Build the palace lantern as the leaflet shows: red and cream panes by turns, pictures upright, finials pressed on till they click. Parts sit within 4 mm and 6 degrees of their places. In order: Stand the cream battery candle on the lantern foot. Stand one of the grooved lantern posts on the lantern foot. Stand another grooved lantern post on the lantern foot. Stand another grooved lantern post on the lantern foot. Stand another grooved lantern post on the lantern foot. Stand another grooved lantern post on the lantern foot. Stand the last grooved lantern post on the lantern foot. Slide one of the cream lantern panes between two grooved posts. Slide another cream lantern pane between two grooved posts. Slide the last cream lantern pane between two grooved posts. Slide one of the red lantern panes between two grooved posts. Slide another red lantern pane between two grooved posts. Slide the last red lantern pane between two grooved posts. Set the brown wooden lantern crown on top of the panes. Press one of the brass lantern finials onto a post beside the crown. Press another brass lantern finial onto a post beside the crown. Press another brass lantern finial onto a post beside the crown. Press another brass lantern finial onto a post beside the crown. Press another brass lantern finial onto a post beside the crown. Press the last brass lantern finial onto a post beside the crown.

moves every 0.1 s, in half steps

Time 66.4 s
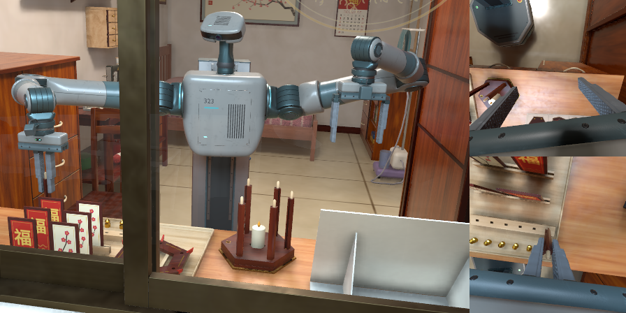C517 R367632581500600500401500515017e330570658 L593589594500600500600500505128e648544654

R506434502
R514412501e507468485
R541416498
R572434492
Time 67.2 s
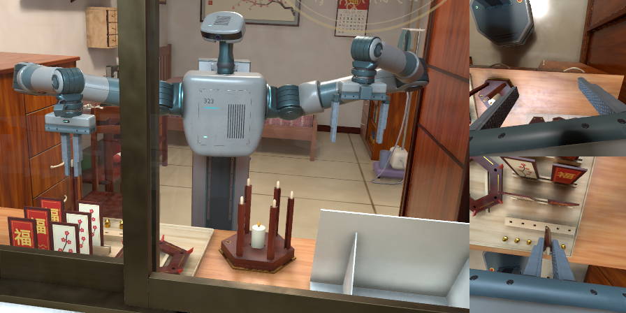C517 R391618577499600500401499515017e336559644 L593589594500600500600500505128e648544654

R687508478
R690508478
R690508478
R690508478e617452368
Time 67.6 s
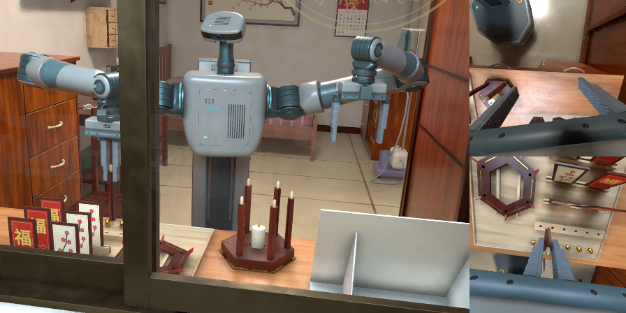C517 R420619574499600500401499515017e349550625 L593589594500600500600500505128e648544654

R691508476e630454371
R691506476e640458377
R691506476e651466383
R691504476e656474393
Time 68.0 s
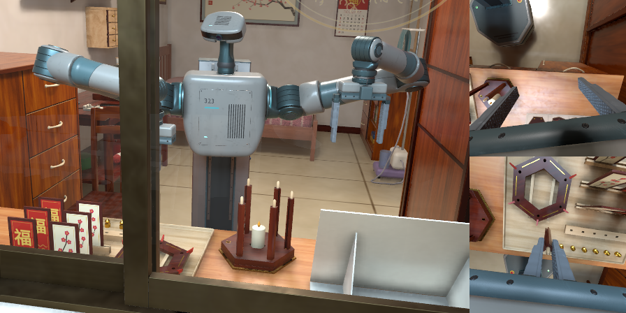C517 R448621570499600501401499515017e369542606 L593589594500600500600500505128e648544654

R689504475e664480402
R689502475e668486413
R688504477e672492424
R685504477
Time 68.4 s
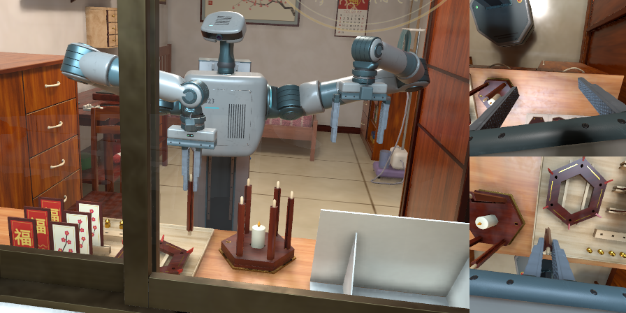C517 R477621566499600501401499515017e394539592 L593589594500600500600500505128e648543654

R670504480
R645506482
R604514487
R564518491
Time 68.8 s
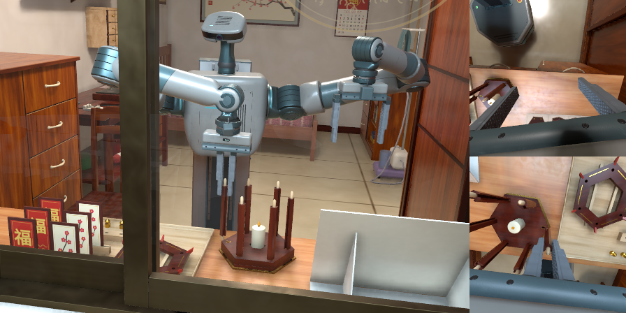C517 R499623563499600501401499515017e417540585 L593589594500600500600500505128e648543654

R532516496
hold
hold
hold
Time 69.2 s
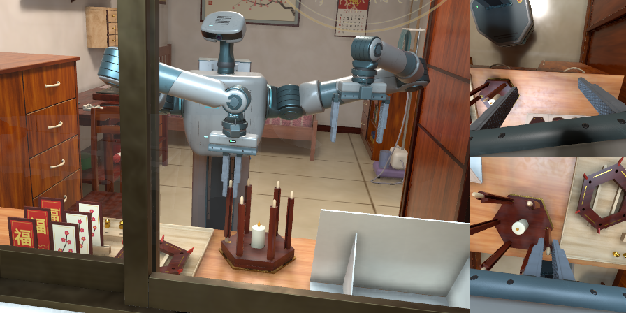C517 R501623563498600500401498515017e422540584 L593589594500600500600500505128e648543654

hold
hold
R500506500
R500502500
R500498500
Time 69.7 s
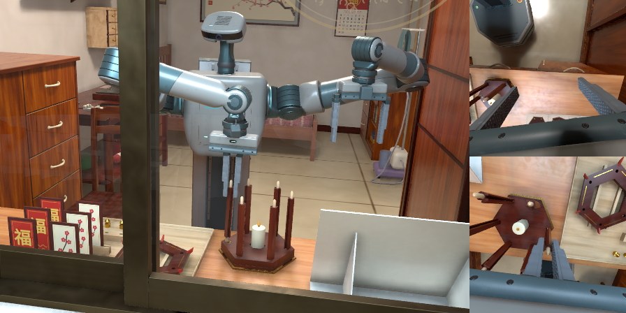C517 R502623563498600500401498515017e422541584 L593589594500600500600500505128e648544654

R500492500
R497488500
R496484502
hold
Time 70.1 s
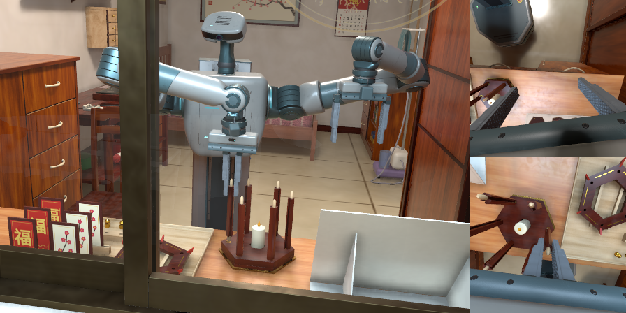C517 R502622562500600500401500515017e420540584 L593589594500600500600500505128e648544654

hold
hold
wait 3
R496498502
R495498503
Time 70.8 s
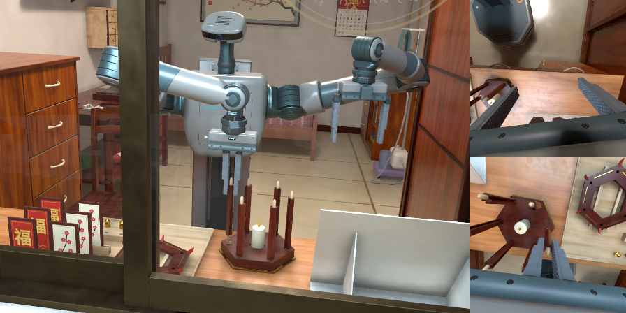C517 R502622562500600500401500515017e420540584 L593589594500600500600500505128e648543654

hold
hold
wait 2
R497504500
R497512500
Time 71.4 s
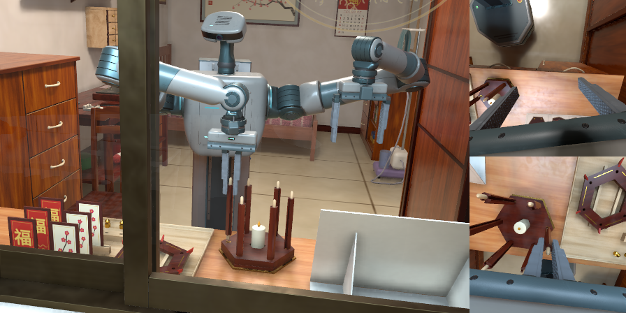C517 R501622562500600500401500515017e420540584 L593589594500600500600500505128e648543654

R497522500
R497526500
R499526502
R496524502
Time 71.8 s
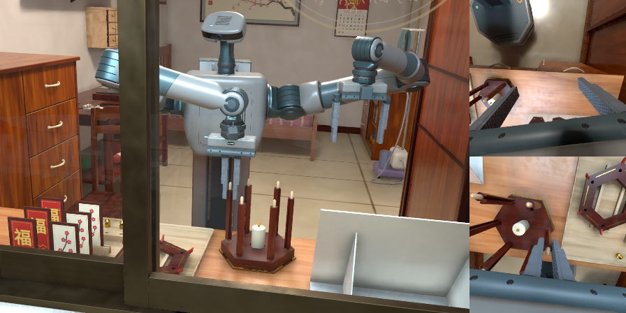C517 R501625562500600500401500515017e420542583 L593589594500600500600500505128e648543654

R497516503
hold
hold
hold
